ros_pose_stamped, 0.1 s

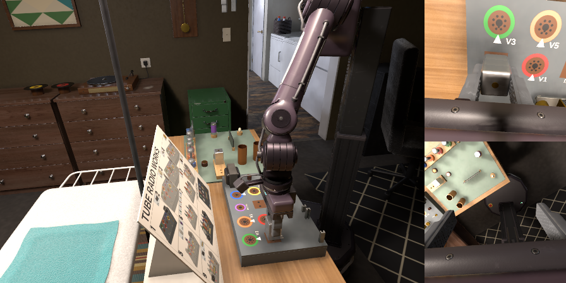R 436 88 574, 0 0 -100, 0 -100 0, 110. L 105 739 88, -1 0 -100, 47 -88 0, 33. Base. Camera 41 1250 595, 35 -81 -46, -93 -37 -5
right_pose: {position: {x: 0.4359, y: 0.0877, z: 0.5740}, orientation: {x: 1.000, y: 0.001, z: -0.001, w: 0.001}}
right_gripper: {position: 0.1100}
left_pose: {position: {x: 0.1049, y: 0.7389, z: 0.0877}, orientation: {x: 0.970, y: 0.244, z: -0.004, w: 0.001}}
left_gripper: {position: 0.0329}
base: {forward: 0.0000, left: 0.0000, turn_left: 0.000}

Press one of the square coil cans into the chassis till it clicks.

right_pose: {position: {x: 0.4360, y: 0.0881, z: 0.5739}, orientation: {x: 1.000, y: 0.001, z: 0.000, w: 0.001}}
left_pose: {position: {x: 0.1056, y: 0.7392, z: 0.0864}, orientation: {x: 0.970, y: 0.244, z: -0.003, w: 0.000}}
left_gripper: {position: 0.0000}
base: {forward: 0.0002, left: 0.0002, turn_left: 0.000}
